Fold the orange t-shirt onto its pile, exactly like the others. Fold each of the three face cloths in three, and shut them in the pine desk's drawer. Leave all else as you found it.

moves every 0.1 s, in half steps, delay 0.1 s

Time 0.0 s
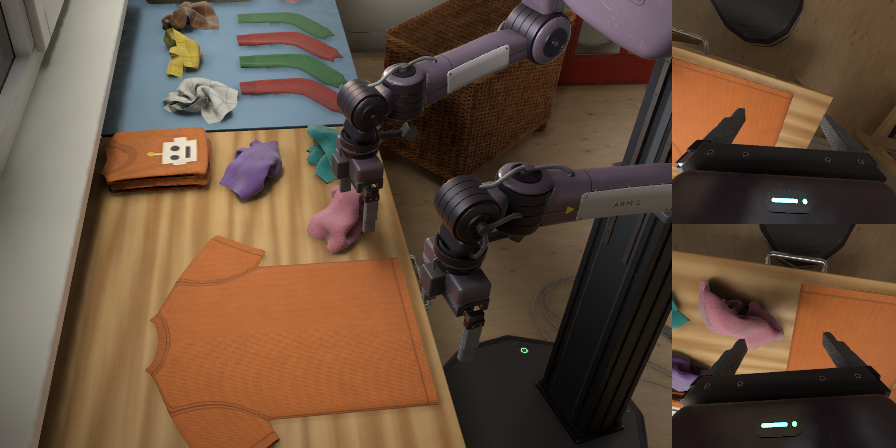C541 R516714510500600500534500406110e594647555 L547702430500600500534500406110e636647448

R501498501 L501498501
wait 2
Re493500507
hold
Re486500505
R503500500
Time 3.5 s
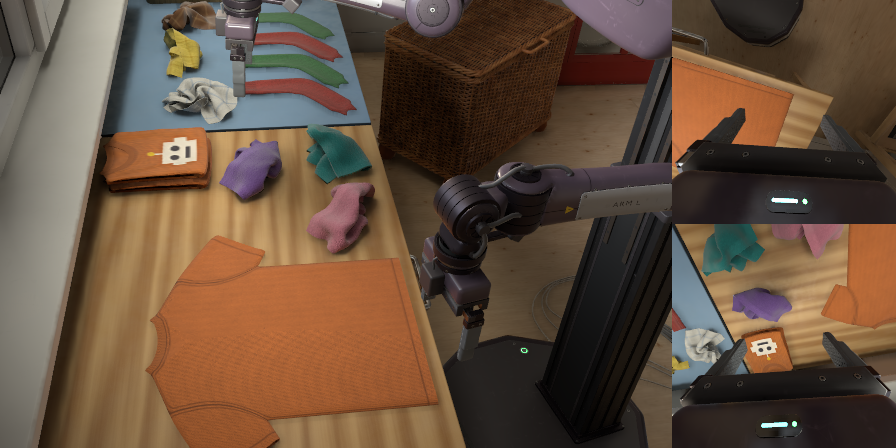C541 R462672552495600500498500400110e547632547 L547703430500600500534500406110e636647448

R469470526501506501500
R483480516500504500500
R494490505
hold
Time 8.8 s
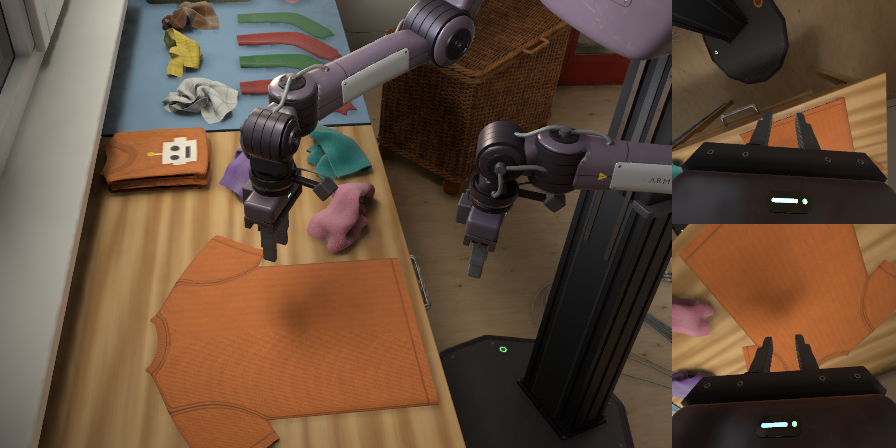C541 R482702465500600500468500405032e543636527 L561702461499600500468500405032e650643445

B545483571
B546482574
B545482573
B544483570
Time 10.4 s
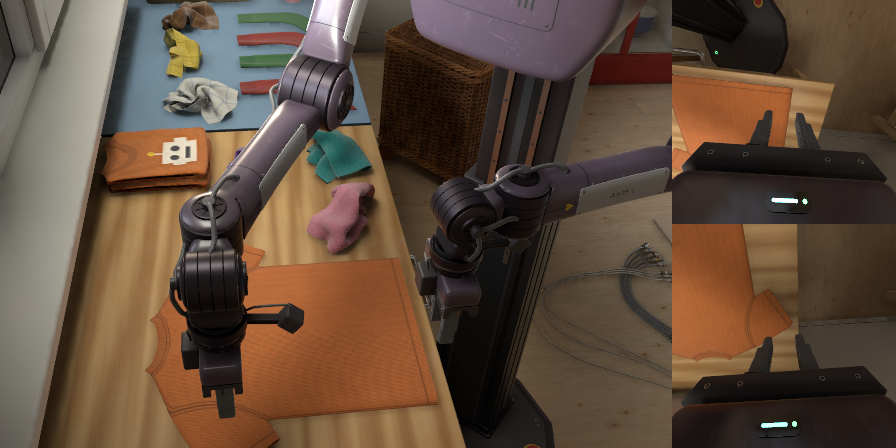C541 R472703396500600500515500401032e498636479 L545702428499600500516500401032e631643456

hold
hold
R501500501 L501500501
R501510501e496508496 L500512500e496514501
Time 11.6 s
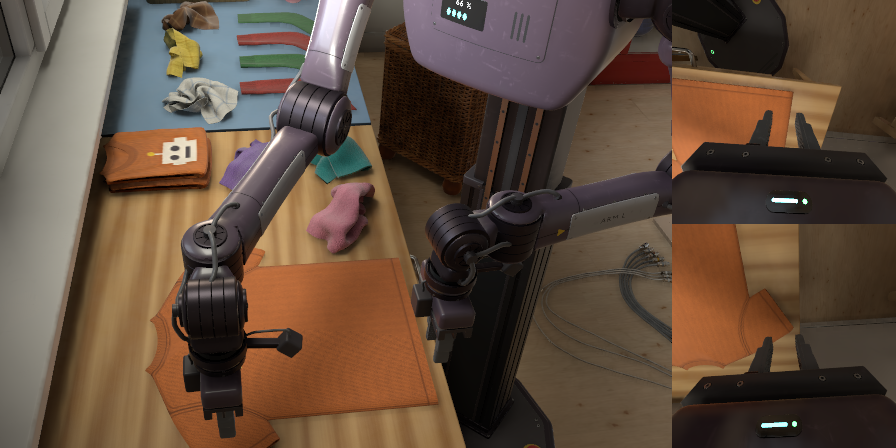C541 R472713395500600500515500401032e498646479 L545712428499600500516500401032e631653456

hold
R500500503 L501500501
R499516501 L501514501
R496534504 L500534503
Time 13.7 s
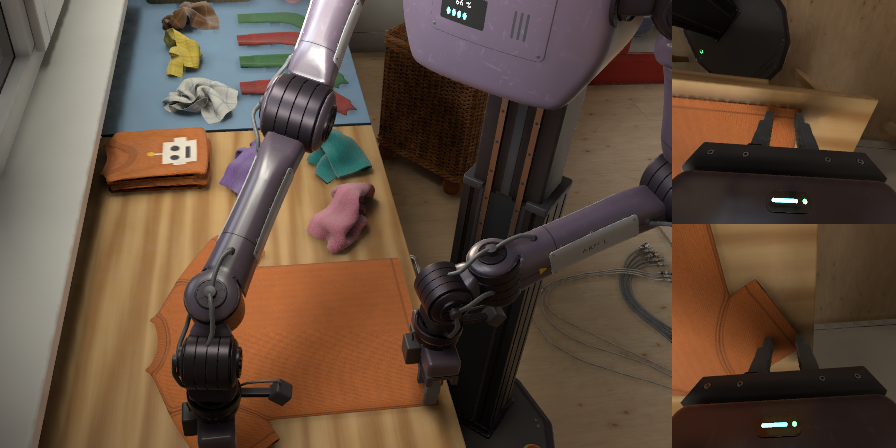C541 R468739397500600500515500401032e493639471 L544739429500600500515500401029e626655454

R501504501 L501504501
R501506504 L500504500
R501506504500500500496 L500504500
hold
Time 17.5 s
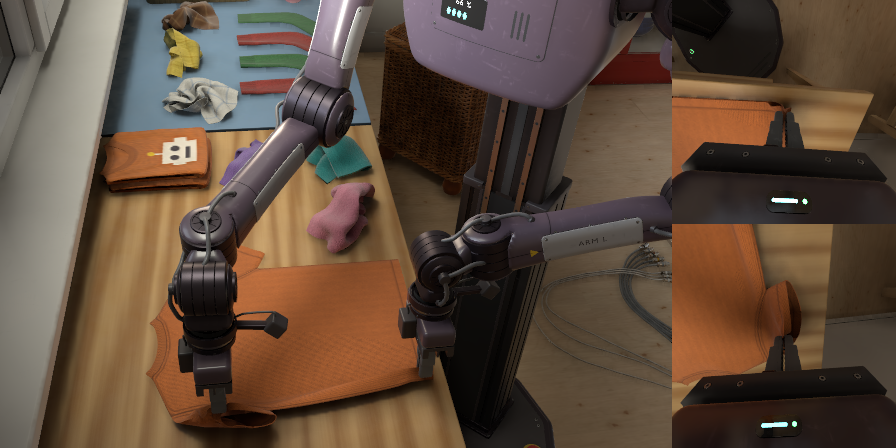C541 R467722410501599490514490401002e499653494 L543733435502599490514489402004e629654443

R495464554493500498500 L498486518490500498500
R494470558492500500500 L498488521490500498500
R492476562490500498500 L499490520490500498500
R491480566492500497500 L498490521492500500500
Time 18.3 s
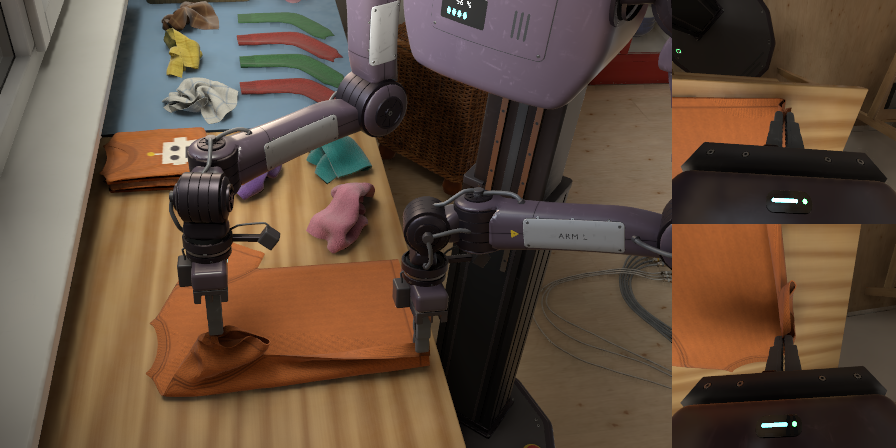C541 R463713439503597476514476404002e522657510 L542729444504597475513475404004e620653427

R491516563490500498500e522498515 L498504521492500500500
R492522559492500497500e516498517 L499506520490500498500
R494530555493500498500e509498524 L499508517490500498500
R494534549493500498500 L498510516493500498500
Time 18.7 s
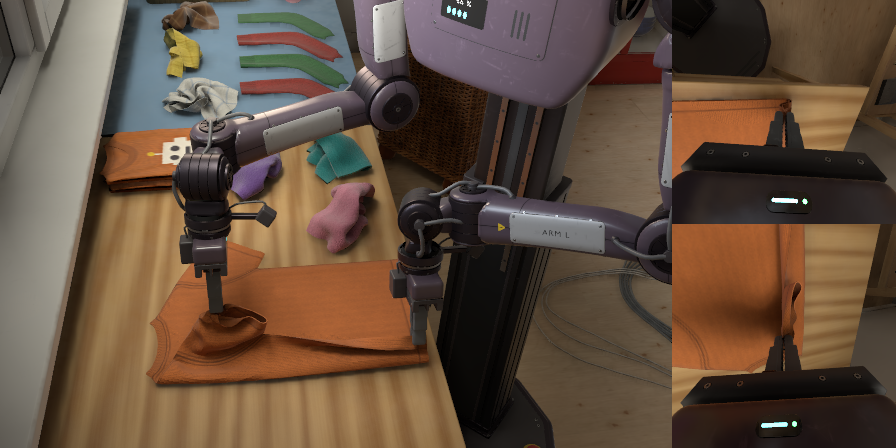C541 R461717450504595470513470406002e526657513 L541731448505595469513469406004e614653425

R496536545492500500500 L500512514493500498500
R496536539492500500500 L501512513492500500500
R496538534493500498500 L500512511492500500500
R498538527494500500500 L501514510493500498500
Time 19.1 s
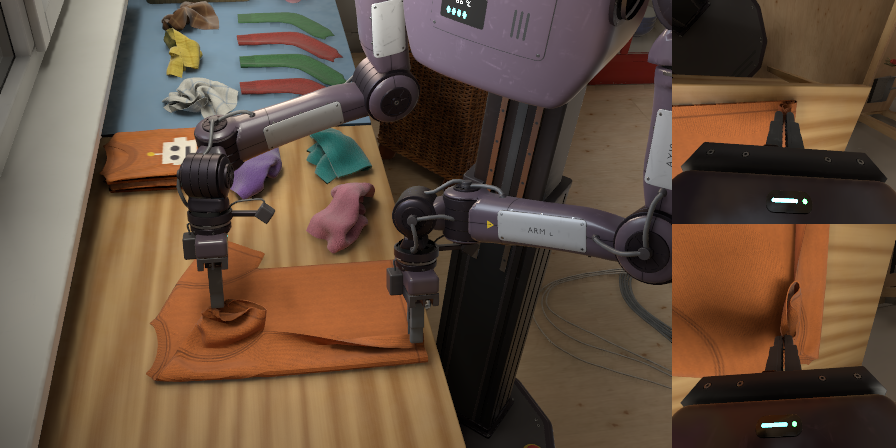C541 R460727460506593464513464408002e526656521 L541734451506593463513463408004e607654425

R498538521494500500500 L500512506494500500500
R499536517494500500500 L501512504494500500500
R501534516494502500500 L501512504494500500500
R502530511494500500500 L503510503494500500500
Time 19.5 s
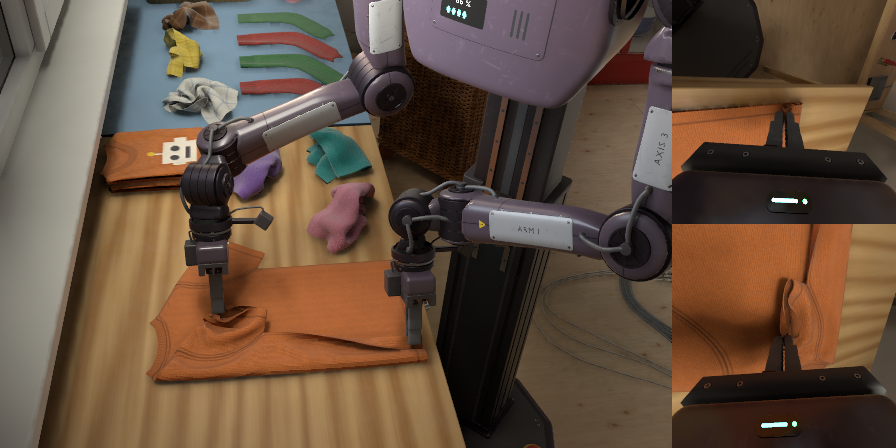C541 R459734464506592460513460409002e525656524 L540736452506591460513459410004e604654426

R501516504
hold
R503498500
hold
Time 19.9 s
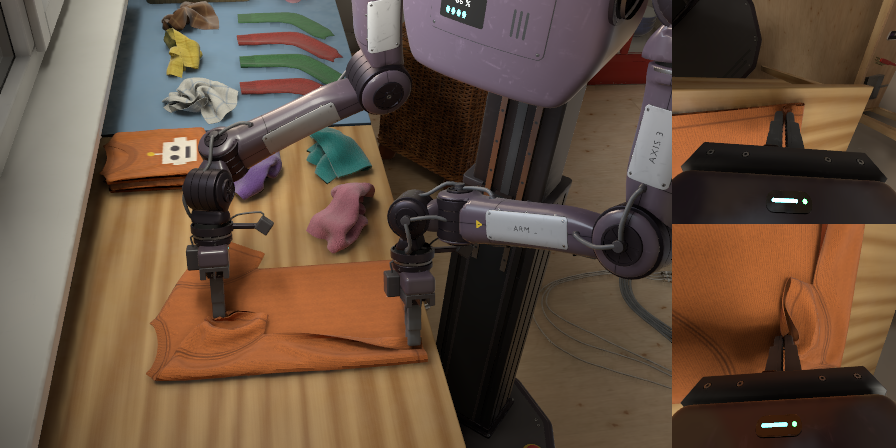C541 R459737465506591459513458410002e524656525 L540737452506590458513457410004e602654426

hold
hold
R501498499
R503498497
hold
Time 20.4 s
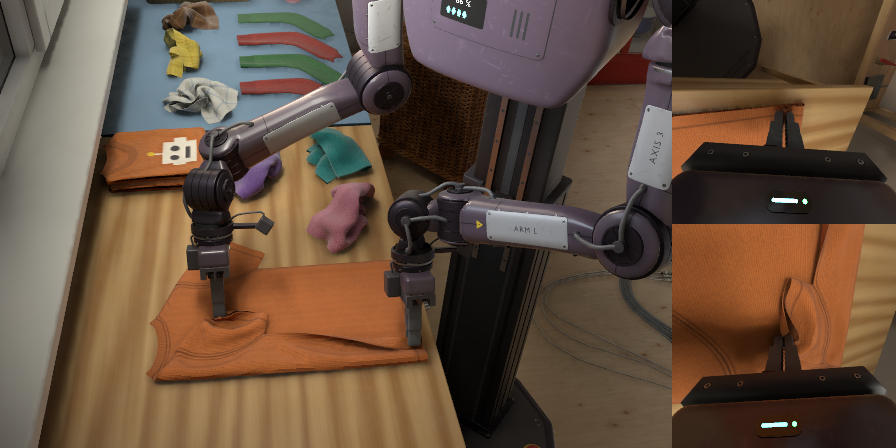C541 R459737465506591459513458410002e524656525 L540737452506590458513457410004e602654426

hold
hold
R501496501499500501514 L501498501500500500512
R501494501499500501522 L501498501500500500520
R501494501 L501496501
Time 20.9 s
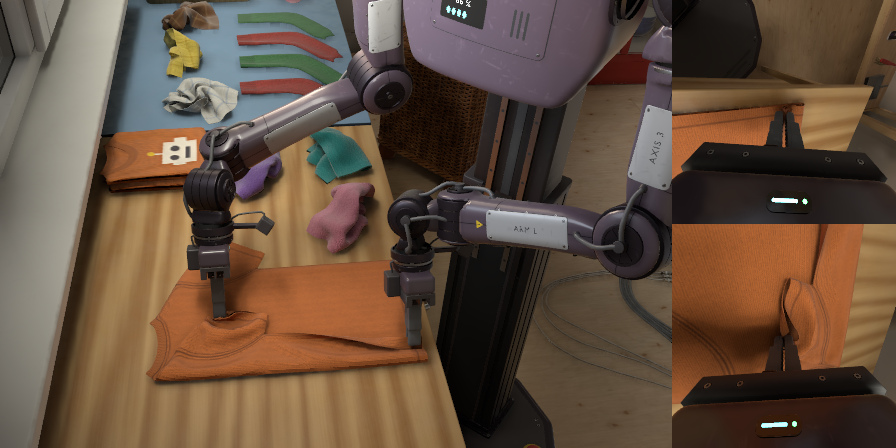C541 R459737465506591458513458410002e524656525 L540737452506591458512458410004e602654426

R501494501500500500530 L503494503500500500528
R503492503 L503494503
R501492504 L501494504
R501492516 L501492513
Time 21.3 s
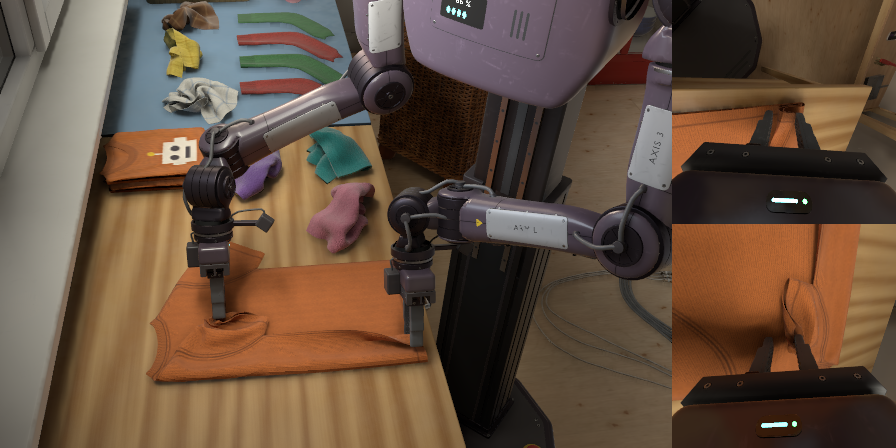C541 R459736465506591458513458410032e525656525 L540736453506591458512458410032e602654426

R498492527 L498492524
R498492532 L496492528
R498492532 L498492530
R498492532 L498492530
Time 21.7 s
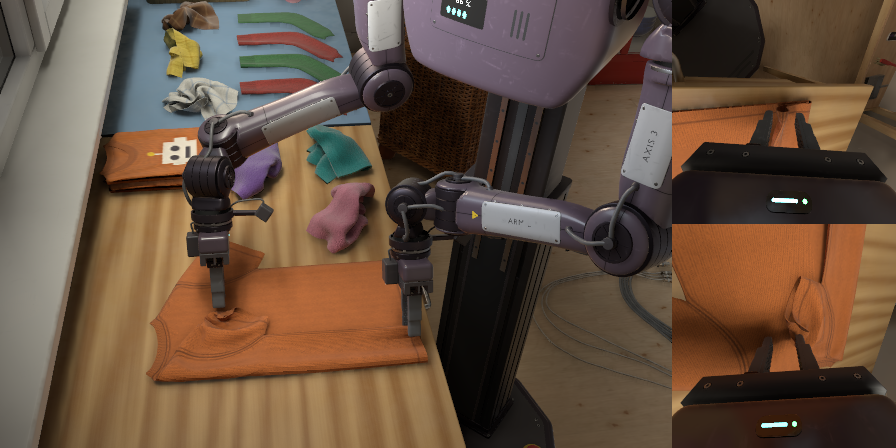C541 R458734472506591458513458410032e525656527 L539734459506591458513457410032e599654428

R499490531 L499490528501500501500
R498478530506500500500 L498478527507500502500
R498464527513500502500 L499466525513500502500
R498458527516500502500 L499460525514500503500
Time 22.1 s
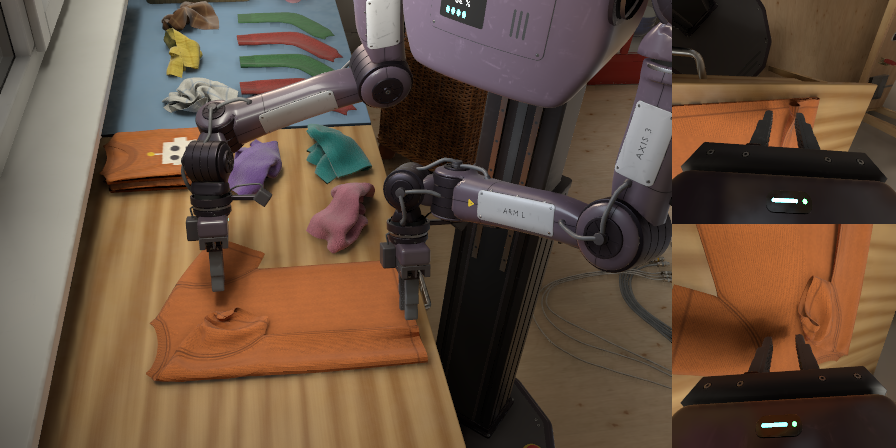C541 R457730478505592462513462408032e525655529 L538730464506593463513462408032e599654429

R501458527516500502500 L499458525514500503500
R499458525516500502500 L499458525516500502500
R498462524513500502500e484502507 L499462525514500500500
R498476516508500500500e484500509 L498478516
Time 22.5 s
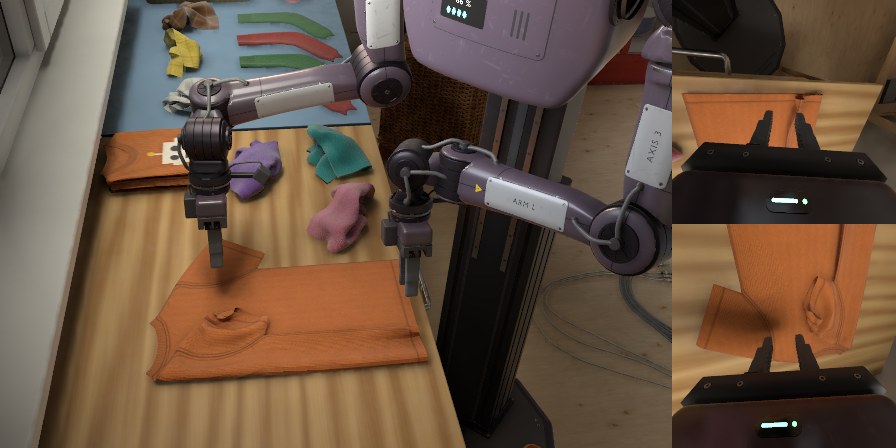C541 R456722483504596472513471405032e525655529 L538722469504596472513472405032e602655429

Re491500505 L500492506501500501500
R503500500500500500500
L504500499
hold
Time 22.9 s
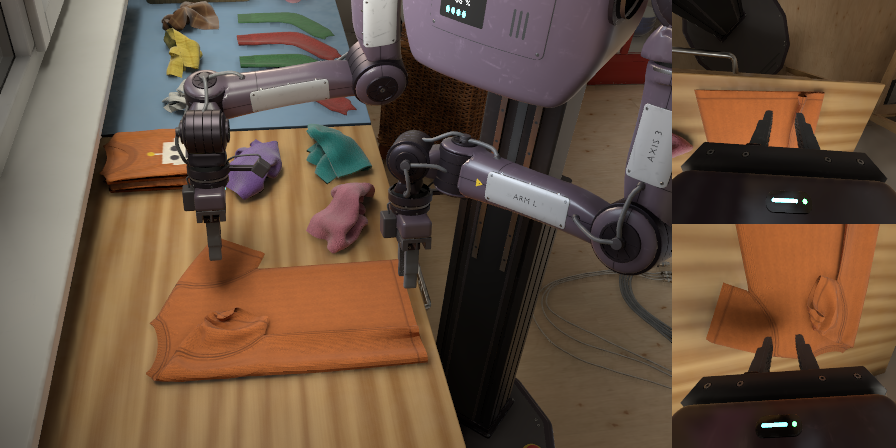C541 R456720485504597474514474404032e523655530 L538720471504596474513474404032e603655429

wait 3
L503500500
hold
hold
R505498465506500500500e483502505 L505500485506500500500
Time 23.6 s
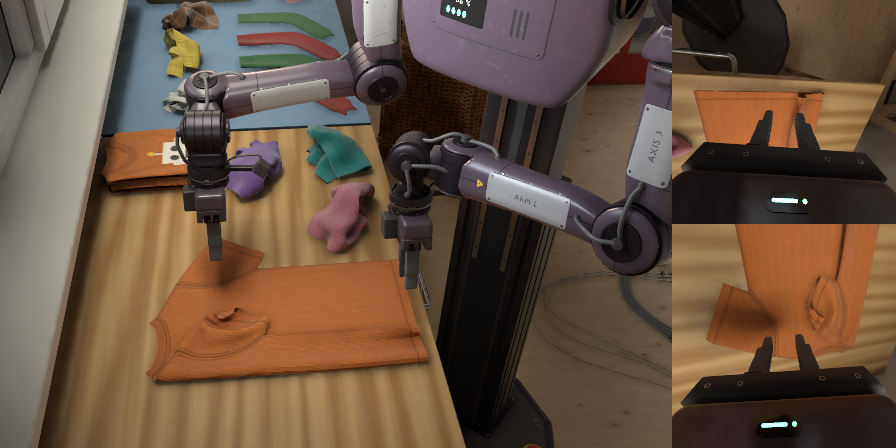C541 R456720485504597474514474404032e523655530 L538720471504596474513474405032e603655429

R509500428510500502500e475506494 L508502468511500500500
R511502418513500502500e480508475 L508504459513500502500
R512504423513500502500 L507506461514498503500
R511506430513500502500 L507508466513500502500
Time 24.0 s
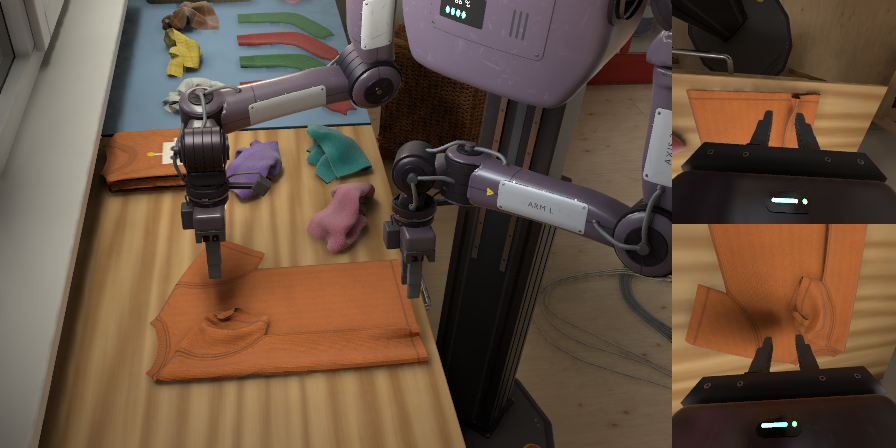C541 R458721470503598481514481403032e518656526 L539721464503598482514482403032e615655431

R509508437511500503500 L508510471511500503500
R509508442511500503500 L505510470511500503500
R509510445513500502500 L505512470511500503500
R507512449513500502500 L505512473511500503500
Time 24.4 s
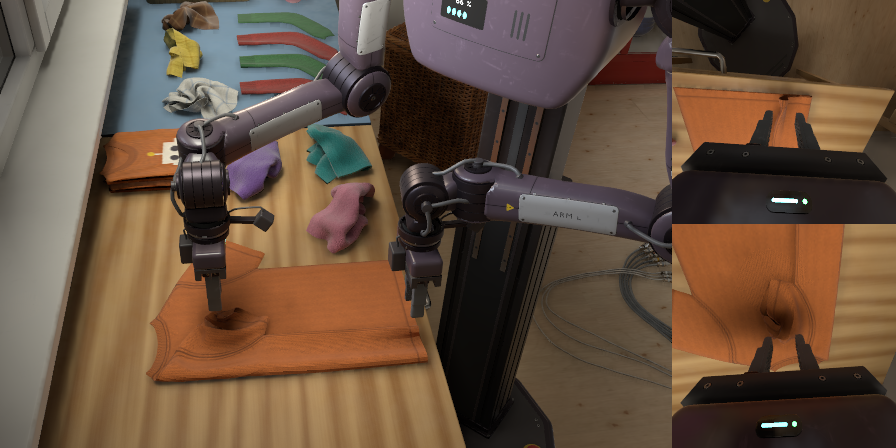C541 R459723458502599490514490402032e514657523 L540723457502600490514490401032e623655437

R507512458511498503497 L506514475510500502500
R507514463508498503500 L506516478508498500500
R505518470506500500500 L506520480507500502500
R506526475 L505528482
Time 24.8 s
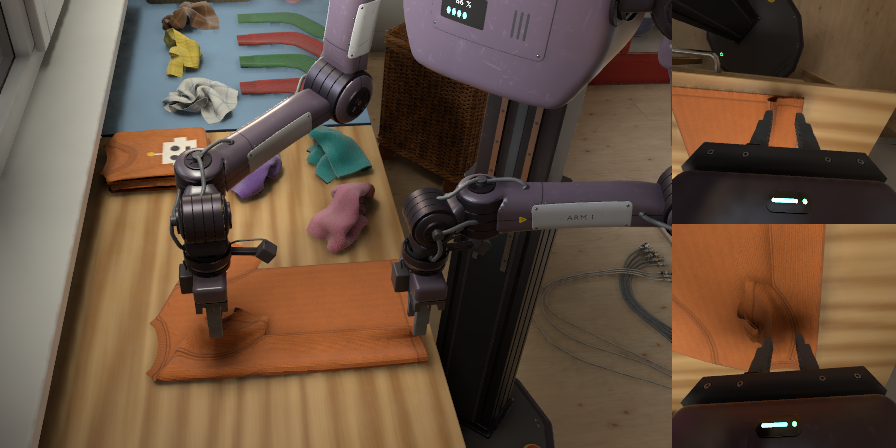C541 R460726448500600499515499401032e506657518 L541726452501600499515499401032e628654448

R506532475 L506536483500500500500
R505536479 L505538485
R505534482 L503536486
R503524489 L503526489
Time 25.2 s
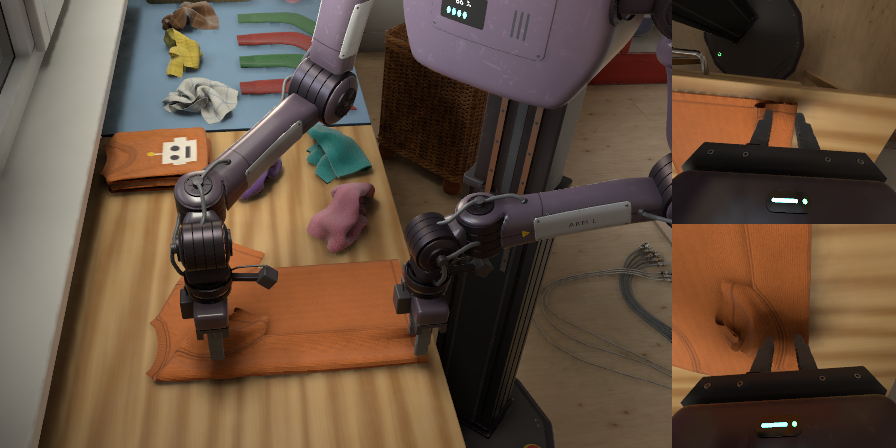C541 R461734442501600500514500401029e499655515 L541735447500600500514500401032e627655453

R502514496 L502514496
R501506510 L500506508
R498500524 L498502518
R497498538501500501500 L498498527
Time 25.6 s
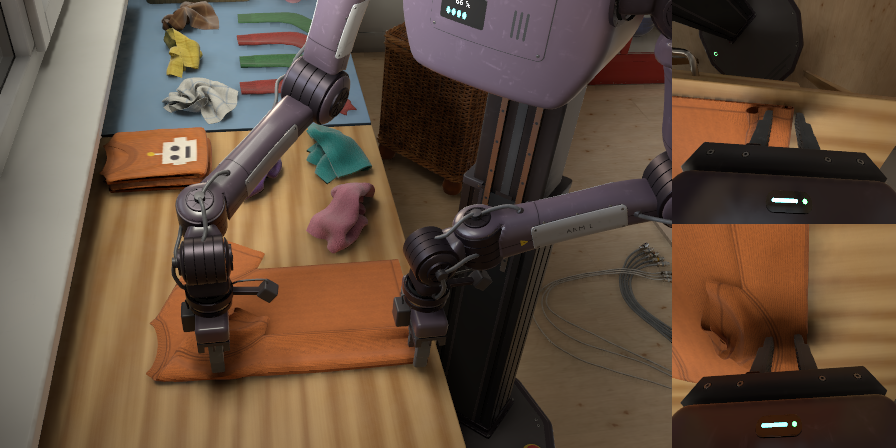C541 R461737442501600500515500401029e499655516 L541738447500600500515500401032e626655453

R496498548 L497498535
R494498549e503498535 L497500538500500500497
R493498548e502498534 L497500535
R496500545e505498531 L498498530
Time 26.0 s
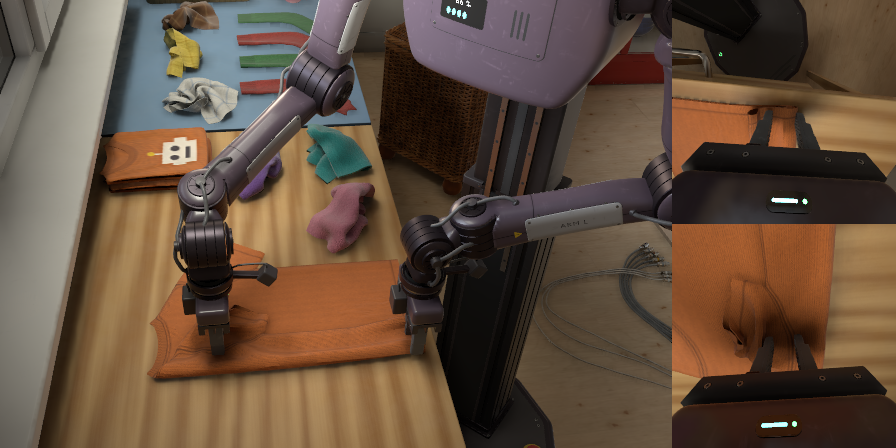C541 R460737451500600500514500401029e500655522 L540738454500600500515500401032e626655453

R497500541 L496498525500500500508
R496498539 L498500524
R494498541 L499500523
R496500542 L499500523
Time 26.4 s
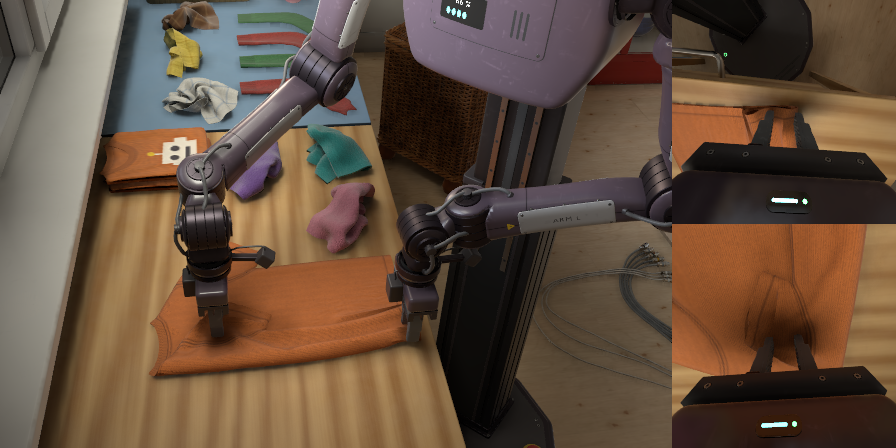C541 R459737460500600500515500401029e501655528 L539738460501600500515500401030e624655452

R497500541 L499498523
R496498539 L499498523
R496498539 L498500521
R496498537 L498500521
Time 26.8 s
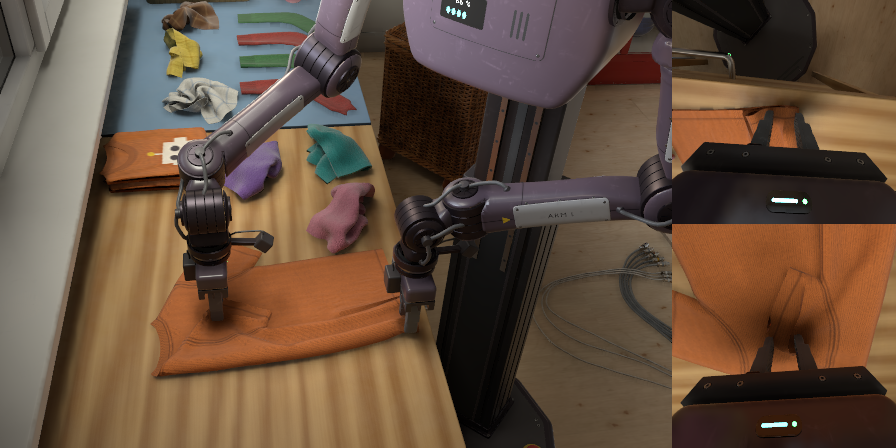C541 R457737469500600500515500401029e503654534 L539738465501600500515500401030e623656452

R496498537 L498498521
R496498537 L498498524
R497494535 L499494525
R499482534 L501482524
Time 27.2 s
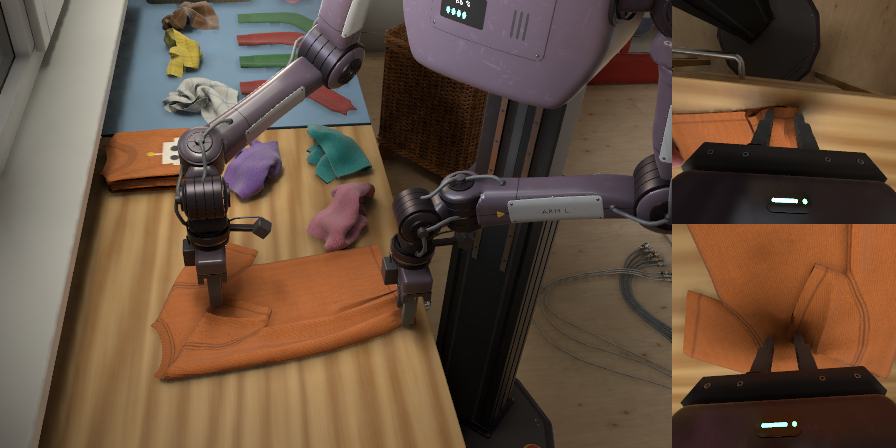C541 R456737477500600500514500401029e504652539 L538738469500600500515500401030e621656452

R499470531 L499470523
R499464528e512498510 L499464523
R498462527 L499462523
R498464527500500500500 L499462520
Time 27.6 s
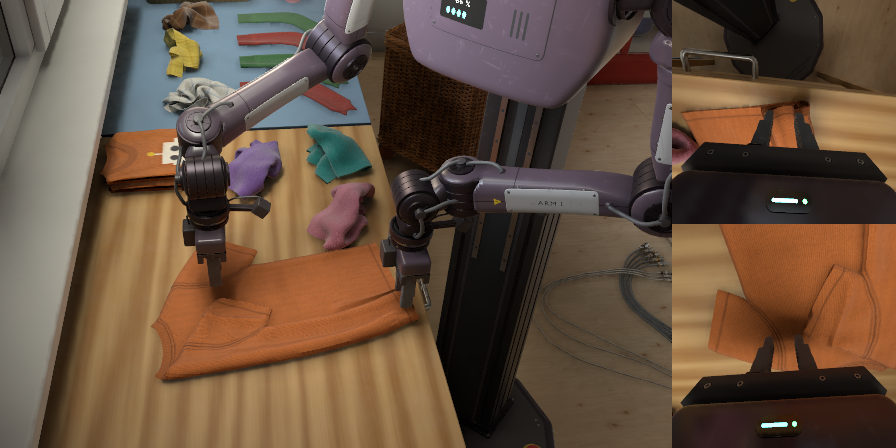C541 R455731485500600500515500401029e508651542 L537731475500600500515500401030e619656449

R499464523 L498464518
R499462520e503504492 L498464518
R498464516e473490515 L499464517
R500478511e465486522 L501478510
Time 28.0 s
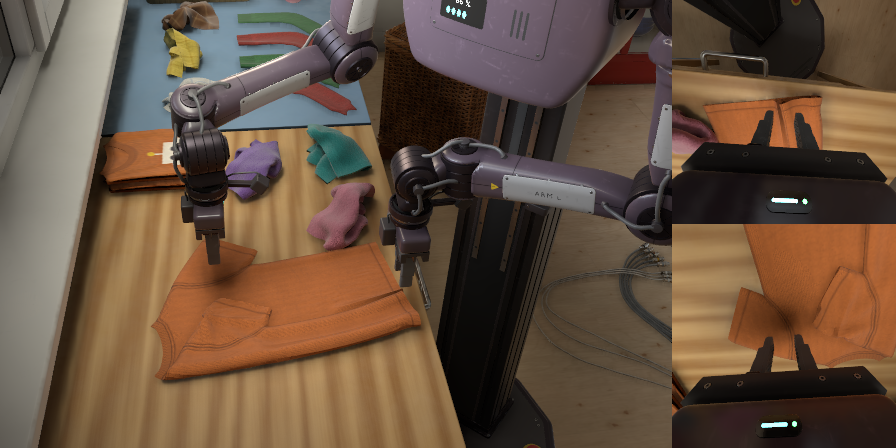C541 R454723490500600500514500401029e507651543 L536723479500600500515500401030e617657446

Re483494511
hold
hold
hold
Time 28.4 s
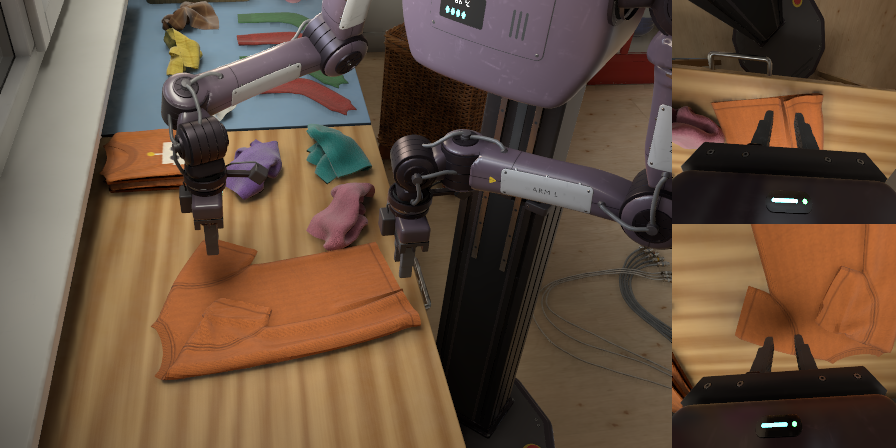C541 R454721491500600500515500401029e505650545 L536721480500600500515500401030e617657445

hold
L505510485500494500500
L505522468501490501500
L507528466500490503500
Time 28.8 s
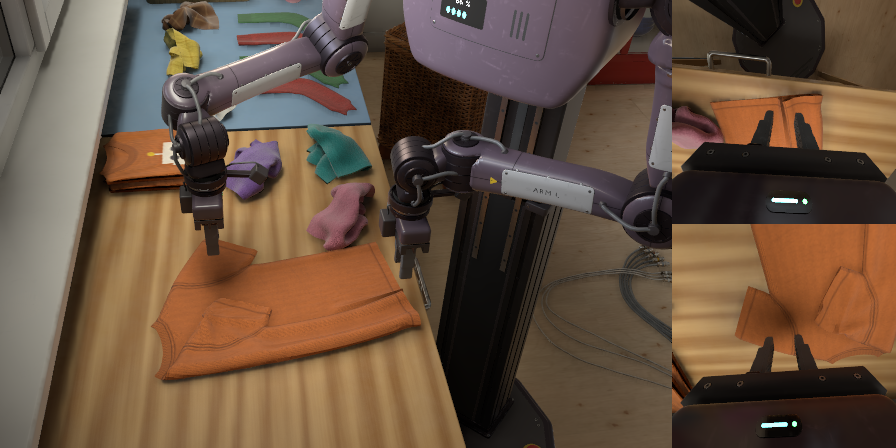C541 R454721491500600500515500401029e505650545 L536722479501600500516500401030e617657446

L507526469499488501500
L504524475500488500500
L503524483500490500500
L503524489499494501500
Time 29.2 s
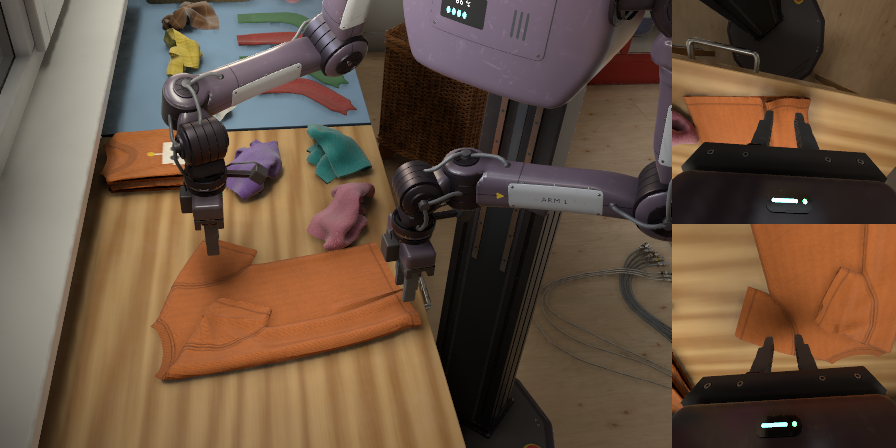C541 R454721491500600500515500401029e505650545 L537728472500600501525501403030e621656449

L503524492
L503524494
L503522494
L503522497
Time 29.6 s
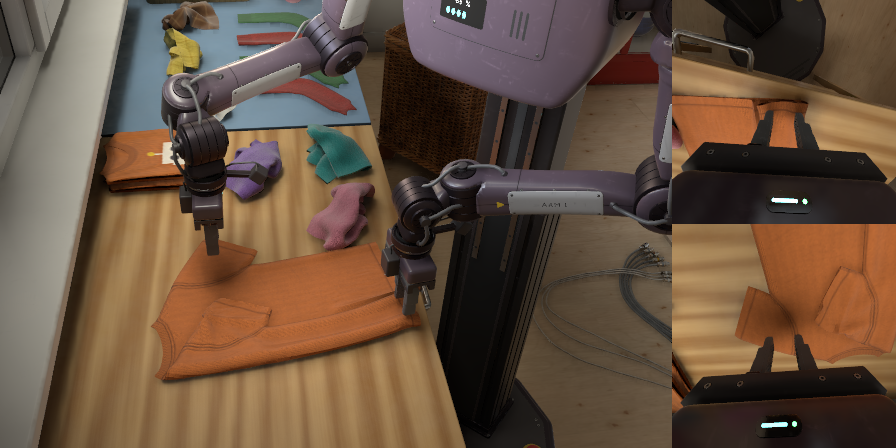C541 R454721491500600500515500401029e505650545 L537734470500600500527500404030e621656453

L504522499
L503512500
hold
hold
